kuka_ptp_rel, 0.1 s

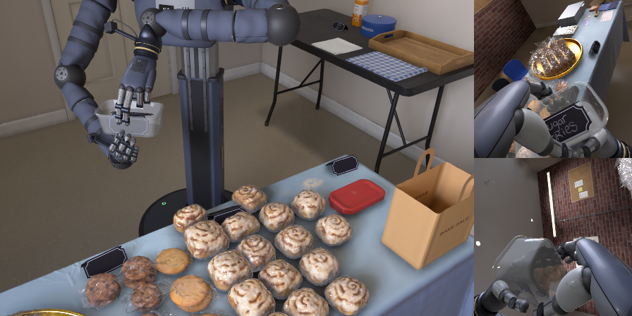R joints 36 19 -87 66 -120 -78 -62, 500 -5 283, -4 50 86, 100 8 0, 92, tips 15 -7 124, 21 100 125, 4 100 125, -12 101 122, -28 100 104. L joints 88 25 -93 116 48 -84 102, 501 0 324, 3 -16 -99, -100 -7 -1, 83, tips 15 4 125, 24 -96 125, 6 -93 125, -10 -43 56, -22 -42 51. Torso joints 780. Camera 1399 461 835, -81 -17 -55, -21 98 1

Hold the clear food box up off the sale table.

R: GRIP(89.5)
R: SET_thumb({thumb_x 0.0, thumb_y 1.9, thumb_z -0.3})
R: SET_index({index_x -0.1, index_y -2.9, index_z 0.1})
R: SET_middle({middle_x 0.0, middle_y -1.9, middle_z 0.0})
R: SET_ring({ring_x 0.0, ring_y -1.9, ring_z 0.0})
L: PTP_REL {A1 -0.05, A2 0.10, A3 -0.03, A4 0.06, A5 -0.07, A6 0.05, A7 -0.01}
L: GRIP(68.1)
